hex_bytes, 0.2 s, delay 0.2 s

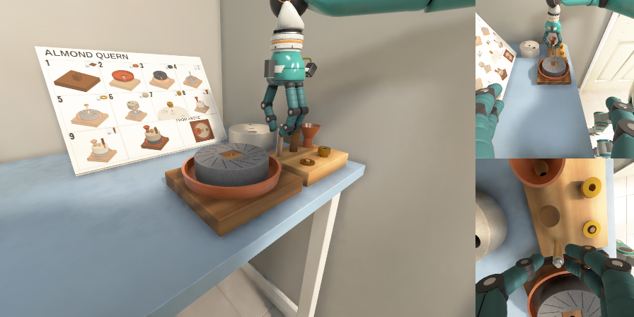R 93 103 444, 0 100 0, 52 0 -85, 26, tips 0 -22 145, 12 21 147, -12 21 146. L -303 -128 135, 67 56 48, 58 0 -81, 126, tips 0 75 145, 12 -74 147, -12 -74 147. Base. Head -31 22. Camera 1003, 0 37 93, 100 0 0

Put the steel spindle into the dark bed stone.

7FD80280680A7E77FFCAE800800800800800800800800800800800800800800800000800800800800800800800800800800800800800800
